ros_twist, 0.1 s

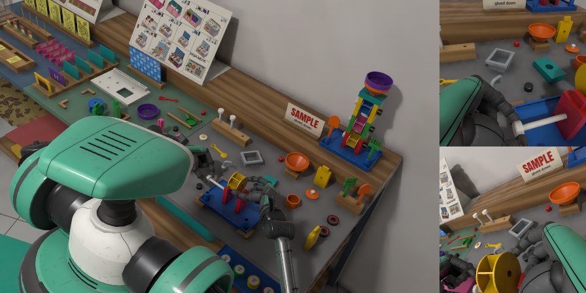R 527 -18 115, -1 93 -37, 100 1 -1, 35, tips 15 13 124, 15 82 125, 6 44 67, -10 42 60, -22 41 55. L 529 114 57, 0 -63 -77, -100 1 0, 9, tips 16 -29 124, 16 -61 126, 6 -45 62, -10 -43 56, -22 -42 51. Base. Camera -262 -451 1079, 61 41 -67, 63 -77 10

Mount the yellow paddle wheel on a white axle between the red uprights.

right_twist: {linear: {x: 0.001, y: 0.000, z: -0.014}, angular: {x: 0.00, y: 0.00, z: 0.00}}
right_gripper: {position: 0.020}
right_thumb: {thumb_x: 0.000, thumb_y: 0.000, thumb_z: 0.000}
right_index: {index_x: 0.000, index_y: 0.000, index_z: 0.000}
right_middle: {middle_x: 0.000, middle_y: 0.000, middle_z: 0.000}
right_ring: {ring_x: 0.000, ring_y: 0.000, ring_z: 0.000}
right_little: {little_x: 0.000, little_y: 0.000, little_z: 0.000}
left_twist: {linear: {x: 0.000, y: 0.000, z: 0.000}, angular: {x: 0.00, y: 0.00, z: 0.00}}
left_gripper: {position: 0.000}
left_thumb: {thumb_x: 0.000, thumb_y: 0.000, thumb_z: 0.000}
left_index: {index_x: 0.000, index_y: 0.000, index_z: 0.000}
left_middle: {middle_x: 0.000, middle_y: 0.000, middle_z: 0.000}
left_ring: {ring_x: 0.000, ring_y: 0.000, ring_z: 0.000}
left_little: {little_x: 0.000, little_y: 0.000, little_z: 0.000}
cmd_vel: {linear: {x: 0.000, y: 0.000}, angular: {z: 0.00}}
